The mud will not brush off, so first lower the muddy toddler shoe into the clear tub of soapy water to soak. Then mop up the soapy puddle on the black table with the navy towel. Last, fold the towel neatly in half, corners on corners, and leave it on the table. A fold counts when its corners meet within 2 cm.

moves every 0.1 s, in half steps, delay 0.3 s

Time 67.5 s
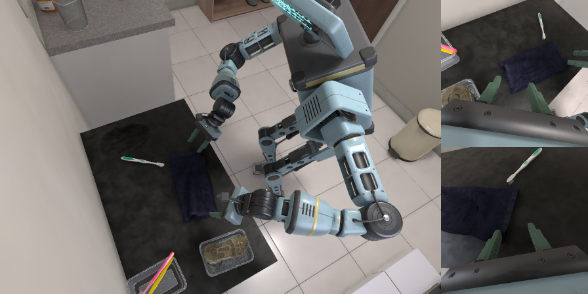C558 R487756409446573458438500578056e527716509 L509727333440577524537500593056e618676308

hold
R500488500
R500476500
R501456498
R501440496e481470495
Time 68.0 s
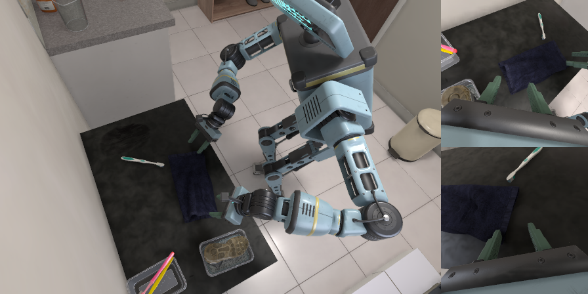C558 R487757409446573458438500578056e527717509 L509727333440577524537500593056e618676308

R503420490e477460487
R507414485e477460480
R508416483
R505432486
R506450489
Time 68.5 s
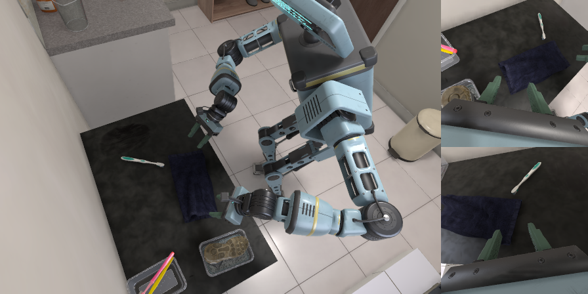C558 R487742407446573458438500578056e524711508 L509726333440577524537500593056e618676308

R502468494
R502486497
hold
R500500500
hold
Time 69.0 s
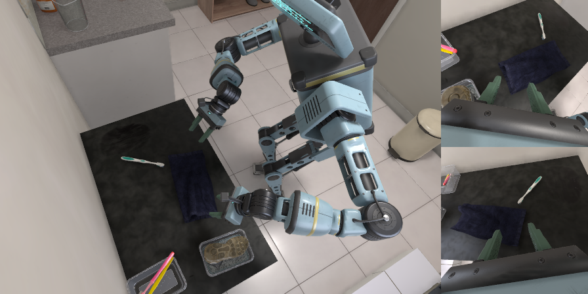C558 R489728405446573458438500578056e520703503 L509727333440577524537500593056e618676308

L499502502500500500480
L492506504500496500500
L485512506500492500500
L473524512500486500500
L461534515500478500500
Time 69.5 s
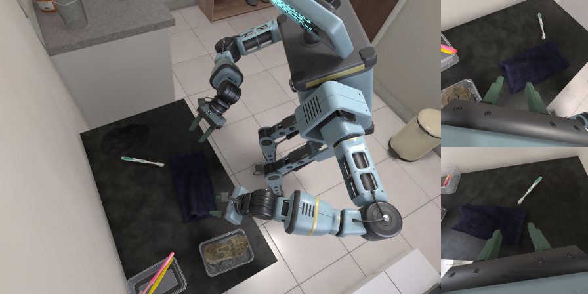C558 R489727405446573458438500578056e520703503 L509727333440577524537500593046e618676308

L449542517499472502500
L444546520499470502500
L446546521500470500500
L450544520500474500500
L457540513502480501500
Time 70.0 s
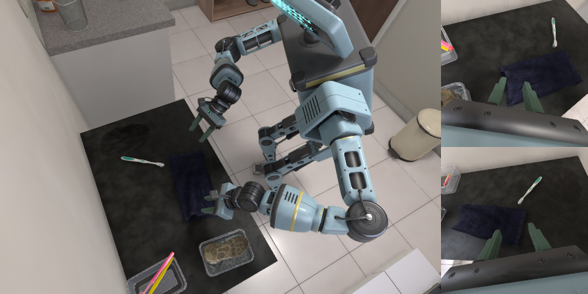C558 R489727405446573458438500578056e520703503 L499735337437577512519500598036e606672306

L465532506502488501500
L472530501500494500500
L473530499
L474532498
L474530498e460498512
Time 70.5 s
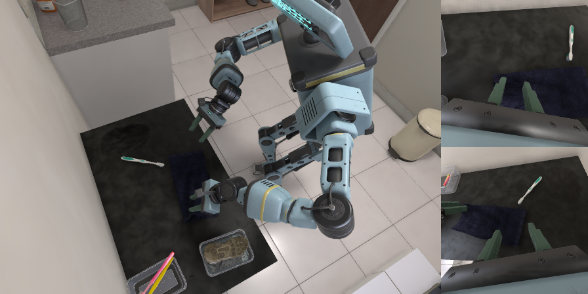C558 R489727405446573458438500578056e520703503 L487746341436576502502500600036e584668308

L477526497
L481520498
L490512500
hold
hold
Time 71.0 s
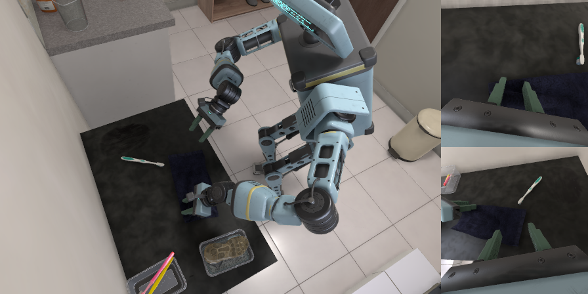C558 R489727405446573458438500578056e520703503 L480754341436577501502500600036e573668311

hold
hold
L501488498
L504472498
L512450497
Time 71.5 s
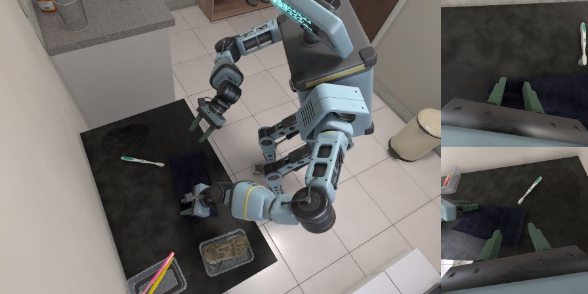C558 R489727405446573458438500578056e520703503 L479755341436577501502500600036e571668312

L523434493500504500500
L538422486500508500500
L551418483500512500500
L553428483500514500500
L549440485500514500500
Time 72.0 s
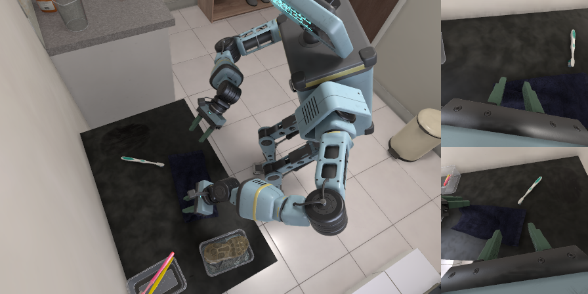C558 R489727405446573458438500578056e520703503 L483743339436576502503500600036e578665309

L536458490500510500500
L523472493500508500500
L511488496
hold
hold
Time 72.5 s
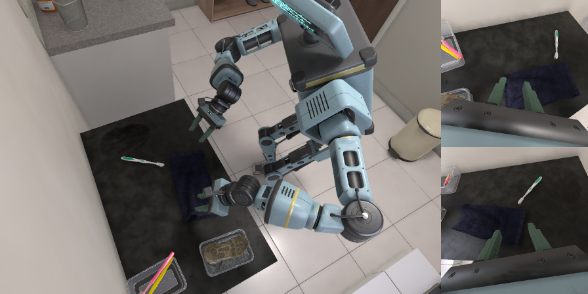C558 R489727405446573458438500578056e520703503 L495726335436576508514500599036e602671306

hold
R501510498500498500474 L504512501501502498494
R501524496500494500500 L512526501501506498500
R503546492500486500500 L520546503498512499500
R506562489500480500500 L526564505498518499500
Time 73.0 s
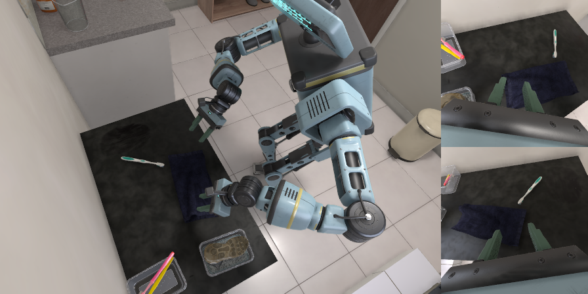C558 R489727405446573457438500578055e520703503 L496726335436576509515500599036e604673306

R506574489501476498500 L534578506500522497500
R506574489501474498500 L535580504501522498500e503500500
R506562489500480500500 L529566505501518498500
R505548494500486500500 L519550505500512497500
R502536497500492500500 L510536503
